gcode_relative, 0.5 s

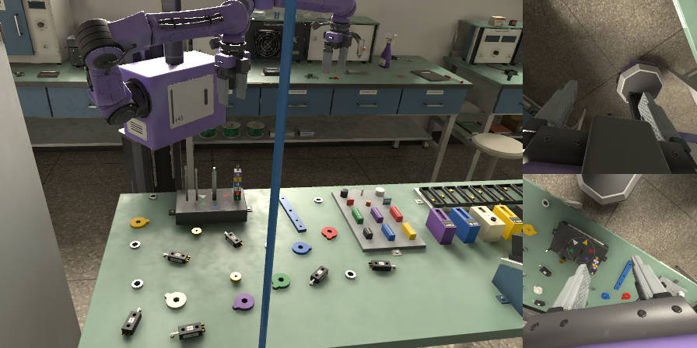R 360 -53 311, 0 0 -100, 0 100 0, 62. L 417 413 325, 0 0 -100, 0 -100 0, 94. Base. Camera 1099 -852 698, -53 68 -51, 77 63 5

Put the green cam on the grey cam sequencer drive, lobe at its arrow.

T1 G91 G1 X89.6 Y-54.7 Z-15.5 A0.2 B4.7 C-27.6 S55.0
